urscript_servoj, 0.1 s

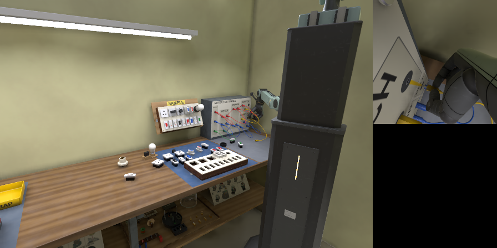R joints -41 46 55 1 -81 72, 617 533 122, -31 51 -80, 82 -28 -50, 0, tips 22 42 128, 25 66 132, 8 54 78, -13 51 69. Torso joints 672. Base. Camera -1075 -130 551, 75 61 -26, 63 -77 0
servoj([-0.7164, 0.8040, 0.9602, 0.0223, -1.4160, 1.2622])
rq_move(255)
set_thumb([0.022, 0.042, 0.128])
set_index([0.025, 0.066, 0.132])
set_middle([0.008, 0.054, 0.078])
set_ring([-0.013, 0.051, 0.069])
set_torso([0.672])
set_base([0.000, 0.000, 0.0000])

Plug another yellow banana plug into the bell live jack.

servoj([-0.7154, 0.7945, 0.9752, 0.0269, -1.4076, 1.2710])
rq_move(254)
set_thumb([0.025, 0.053, 0.122])
set_index([0.027, 0.056, 0.126])
set_base([0.000, 0.000, -0.0004])
